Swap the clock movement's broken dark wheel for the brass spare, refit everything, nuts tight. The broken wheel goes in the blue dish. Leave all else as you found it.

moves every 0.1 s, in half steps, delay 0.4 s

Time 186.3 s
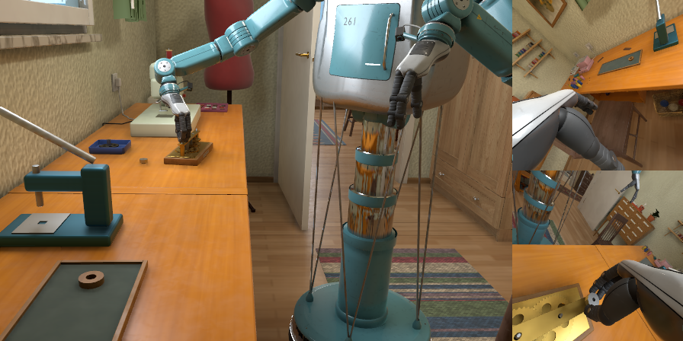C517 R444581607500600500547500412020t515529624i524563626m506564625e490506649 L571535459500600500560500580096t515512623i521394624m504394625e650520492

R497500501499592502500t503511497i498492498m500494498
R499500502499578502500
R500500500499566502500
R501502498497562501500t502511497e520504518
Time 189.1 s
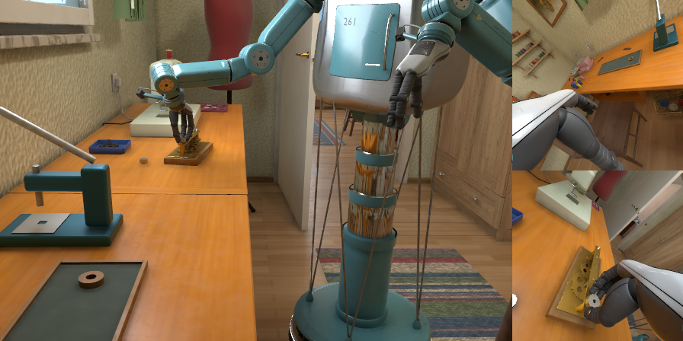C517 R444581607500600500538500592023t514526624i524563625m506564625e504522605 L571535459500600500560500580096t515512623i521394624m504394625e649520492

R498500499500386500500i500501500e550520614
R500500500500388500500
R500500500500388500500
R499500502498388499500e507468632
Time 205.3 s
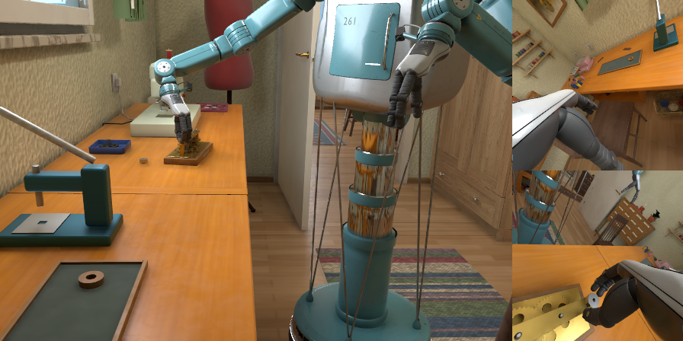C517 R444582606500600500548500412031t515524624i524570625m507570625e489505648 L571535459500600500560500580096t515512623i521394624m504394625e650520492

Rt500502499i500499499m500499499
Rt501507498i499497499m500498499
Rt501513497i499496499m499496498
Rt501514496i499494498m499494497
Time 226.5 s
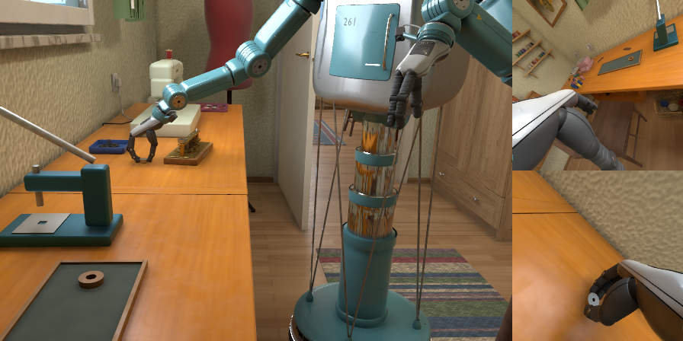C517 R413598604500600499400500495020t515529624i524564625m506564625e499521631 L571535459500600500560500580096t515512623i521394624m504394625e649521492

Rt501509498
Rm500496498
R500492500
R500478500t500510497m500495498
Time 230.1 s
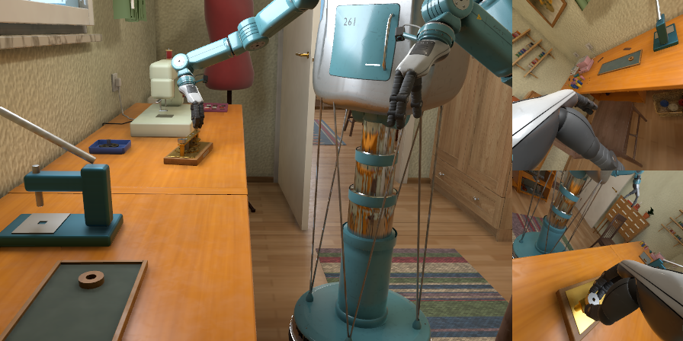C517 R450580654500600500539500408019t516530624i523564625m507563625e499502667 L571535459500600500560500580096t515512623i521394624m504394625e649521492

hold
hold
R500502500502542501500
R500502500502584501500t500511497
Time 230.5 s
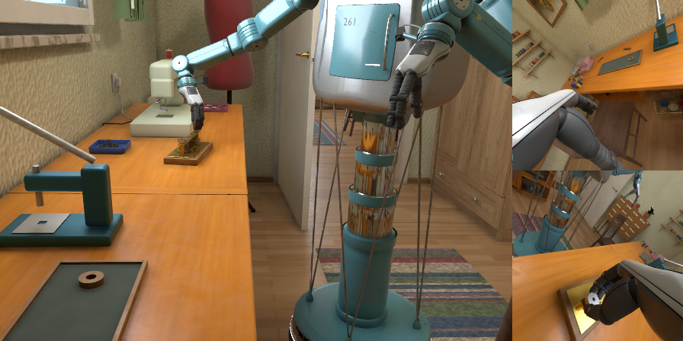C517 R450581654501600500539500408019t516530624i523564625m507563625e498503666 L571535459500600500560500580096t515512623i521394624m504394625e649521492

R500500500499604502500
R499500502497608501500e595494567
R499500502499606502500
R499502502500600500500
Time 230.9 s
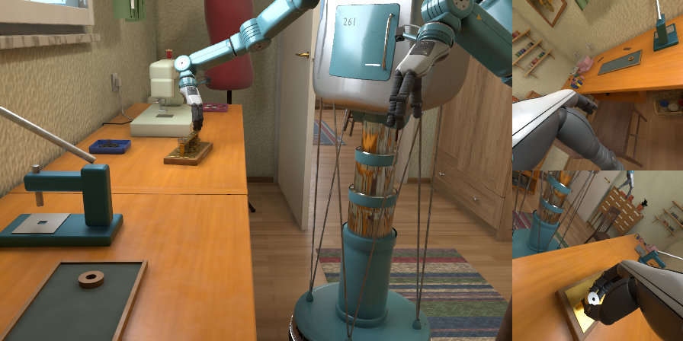C517 R450581654500600501512501401019t516530624i523564625m507563625e506503674 L571535459500600500560500580096t515512623i521394624m504394625e649521492

R499500502499588502500
R500500500499576502500e529478524
R501502498499566502500e537510506
R499500497497566501500
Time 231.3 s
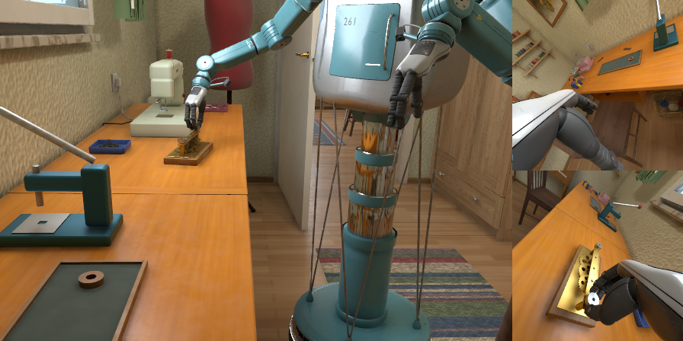C517 R450581654501600501442501418019t515529624i523564625m507563625e523501685 L571535459500600500560500580096t515512623i521394624m504394625e649520492

R498500499499572502500
R497500501500578500500
R497500501500588500500
R497500501500600500500
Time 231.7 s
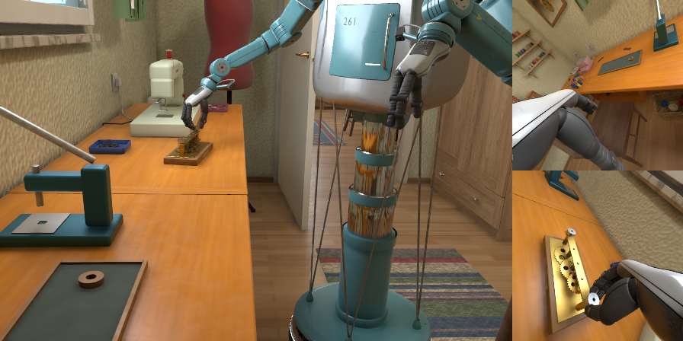C517 R450581654500600500410500457019t515529624i523563625m507563625e531502687 L571535459500600500560500580096t515512623i521394624m504394625e649520492

R497500501502608501500
R498500499503610499500
R498500499501610498500
R498500499501610498500e441532391
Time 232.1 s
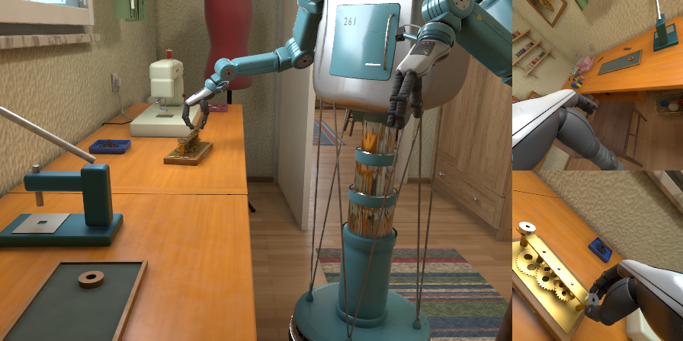C517 R450581654500600499401500516019t515529624i523563625m507563625e543522671 L571535459500600500560500580096t515512623i521394624m504394625e649520492

R498500499501610498500
R498500499503610499500t503513497i500495498m499496498
R498500499501610498500e405488418
R498500499501610498500
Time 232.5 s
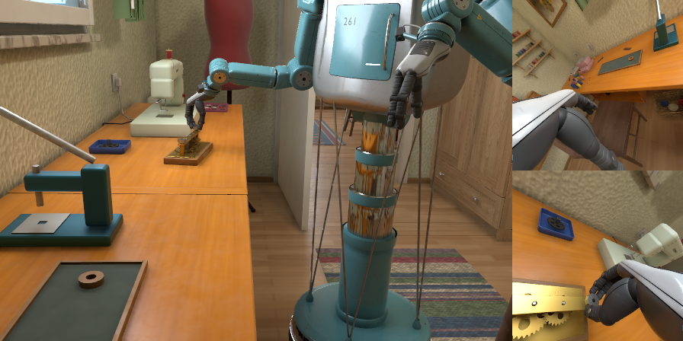C517 R450581654500600499442501581019t514528624i523562625m507562625e537535645 L571535459500600500560500580096t515512623i521394624m504394625e649520492

R498500499501610498500
R500500500501610498500
R500498500499610497500
R500498500499610497500t504513496i499496499
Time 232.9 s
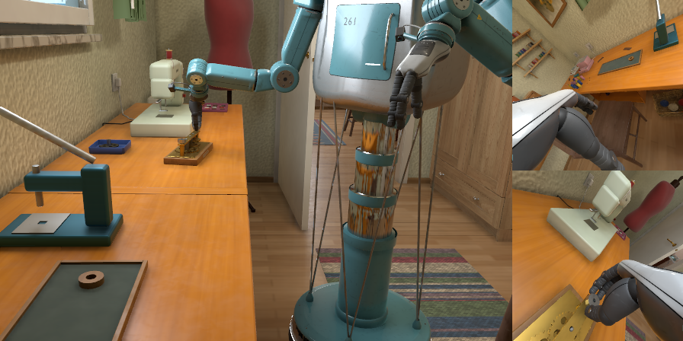C517 R449581654499600500516500599019t514528624i524562624m506563625e519533628 L571535459500600500560500580096t515512623i521394624m504394625e649520492

R498500499499586497500t502506498i500498499m500498499
R499498497498546499500t500499500i500499500m500499500
Ri500501500m500501500
R500498500498504499500t500498500i500501500m500501500
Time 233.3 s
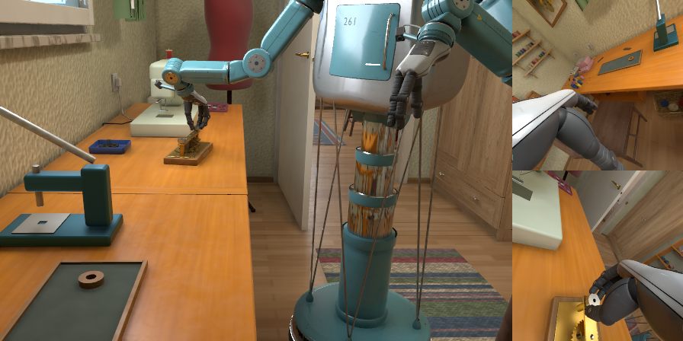C517 R450581654499600500581500559019t514529624i524562624m506563625e499521622 L571535459500600500560500580096t515512623i521394624m504394625e649520492

R498500499498478499500t500498500i500502500m500502500
R498500499500436500500t500497500i500503500m500502500
R501502498500404500500t501496500i500505500m500505499
R502500496500392500500i500505500m501505499
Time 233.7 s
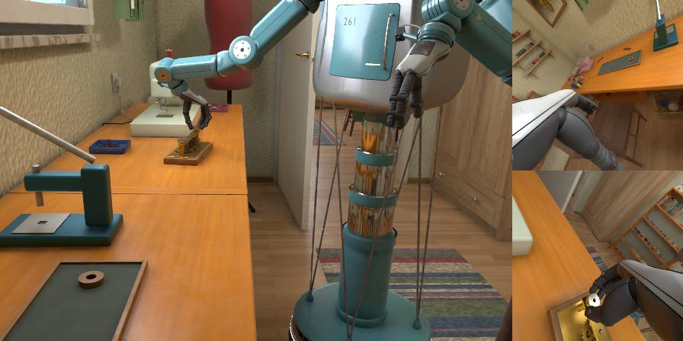C517 R450581654500600500591500541022t514527624i524563625m506565625e494516624 L571535459500600500560500580096t515512623i521394624m504394625e649520492

R501500498500390500500m501503500
R500502500500390500500i499502501
R502502501500392500500e600536560
R502500501500392500500e593520585
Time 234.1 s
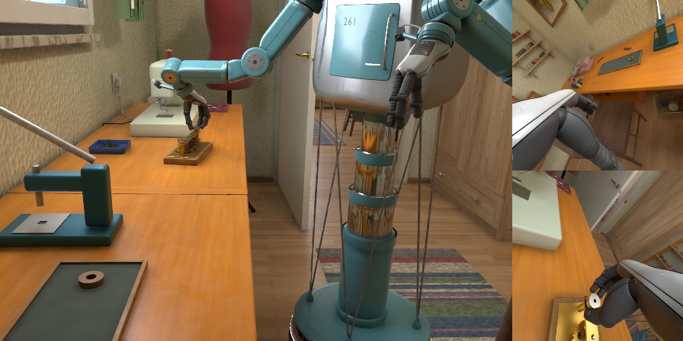C517 R449581654500600500554500584030t514523624i524568625m506570624e508527622 L571535459500600500560500580096t515512623i521394624m504394625e649520492

R500500500500392500500
R500500500500392500500t501500500
R499500502498392499500e563476614
R499500502498390499500
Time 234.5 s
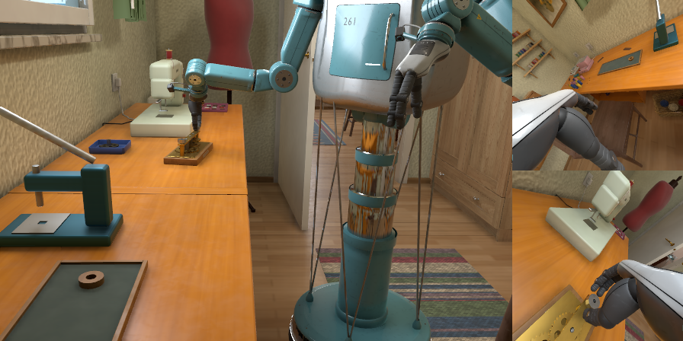C517 R449581654500600500478500598032t514523624i523570626m507570625e529535634 L571535459500600500560500580096t515512623i521394624m504394625e649520492

R498498504497390501500
R497498501497392501500
R497498503497398501500e477400625
R497498503497410501500
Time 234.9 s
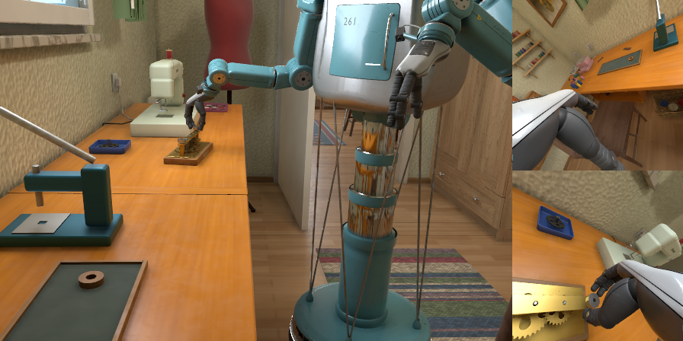C517 R450581654501600501415500553032t515523624i523570626m507570625e542531657 L571535459500600500560500580096t515512623i521394624m504394625e649521492

R497498503496418498500
R497498503498428499500e420390561
R495498506498436499500e429418532
R495498506500442500500e450460508
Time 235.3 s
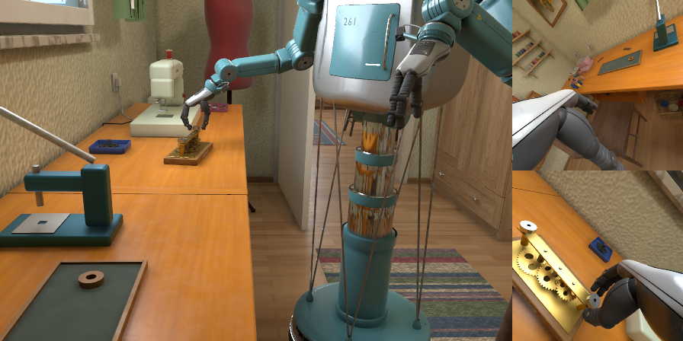C517 R450581653500600501401500483032t515523624i523570626m507570625e539513681 L571535459500600500560500580096t515512623i521394624m504394625e649521492

R493496506499440502500e474508489
R495498502500426500500e479540469
R496498498498412499500
R499498497498400499500
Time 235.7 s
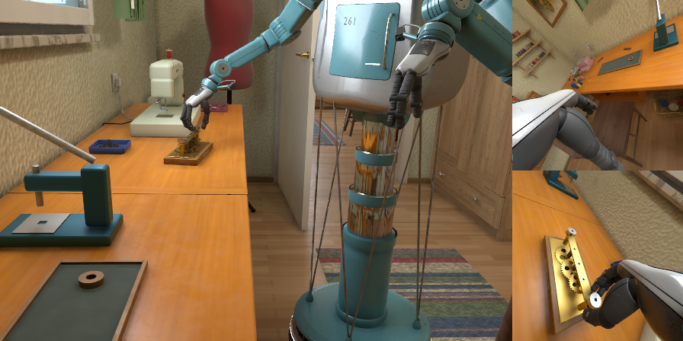C517 R450582654501600501420501439032t515523624i523570626m507570625e526496689 L571535459500600500560500580096t515512623i521394624m504394625e650520492

R499500497499394502500
R498500499500394500500
R499498502500398500500
R498496504503424499500
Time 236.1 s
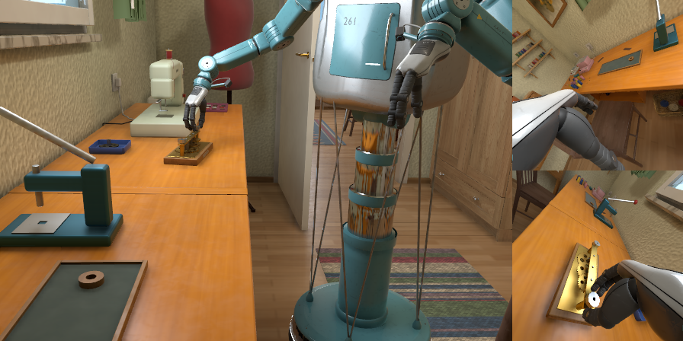C517 R450581654500600500468500405032t515523624i523570626m507570625e517503681 L571535459500600500560500580096t515512623i521394624m504394625e650520492

R498496504503462499500
hold
hold
hold
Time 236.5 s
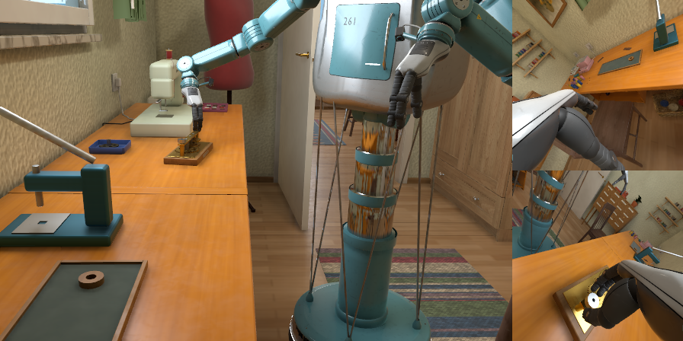C517 R449581653500600499535499406032t515523624i523570626m507570625e500503668 L571535459500600500560500580096t515512623i521394624m504394625e650520492

hold
Ri500499499
Rt500504500i500494499m500496500
Ri500495500
Rm500496500
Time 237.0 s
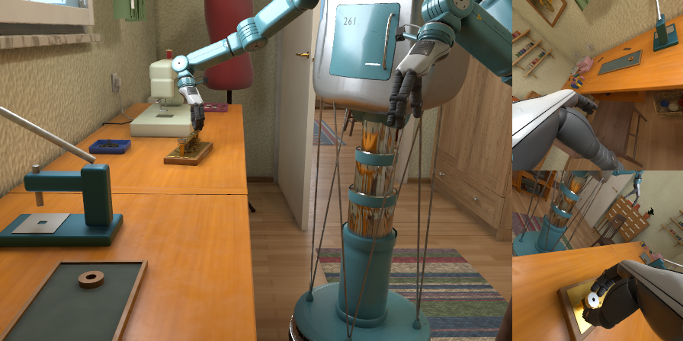C517 R449581654500600500539500408032t515523624i523570626m507570625e498503666 L571535459500600500560500580096t515512623i521394624m504394625e650520492

Rt500503500i500497500m500496500
Rt500503500i500501500m500496500
Rt500503500m500496500
Rt500499500i500499500m499500500
Rt500503499i500497499m500498499
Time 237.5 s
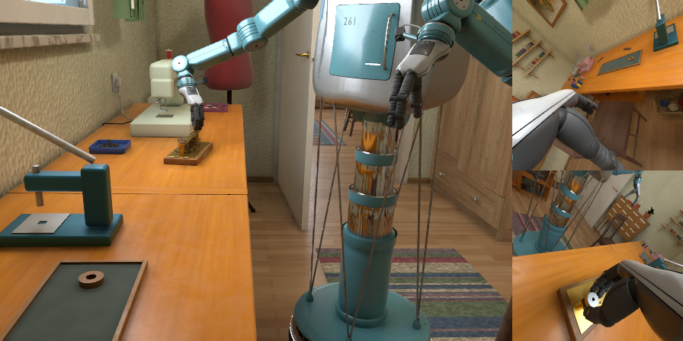C517 R449581654500600500539500408024t515527624i523565625m507566625e498503666 L571535459500600500560500580096t515512623i521394624m504394625e650520492

Rt500508498i500494499m500496498
hold
R500502500500524500500
R500502500500562500500i499495499
R502502501500592500500
R502500501500604500500t502509498i499495499m500496499
